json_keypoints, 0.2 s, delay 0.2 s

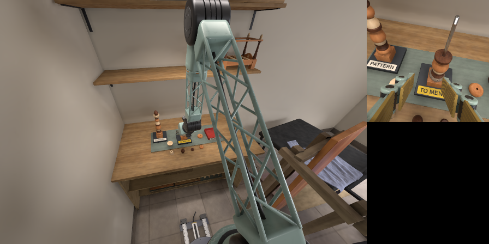R 817 26 200, 64 3 -77, 4 -100 -1, 64. Base. Camera 64 191 934, 76 -17 -63, -22 -98 0
{"arm": {"points": [740.8, 22.3, 292.3, 815.6, 68.2, 200.4, 819.1, -15.5, 199.7]}, "base": [0.0, 0.0, 0.000]}

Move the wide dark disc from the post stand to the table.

{"arm": {"points": [765.8, -1.7, 311.8, 843.0, 40.1, 219.9, 843.2, -43.7, 220.2]}}
